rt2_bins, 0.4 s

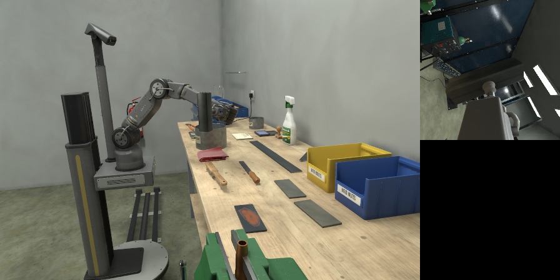R 440 -419 278, -57 -79 23, 13 18 97, 0. Base. Camera 299 -1466 425, 13 96 -24, 99 -15 -4

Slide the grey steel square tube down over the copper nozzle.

0 128 128 128 128 128 128 255 130 49 128
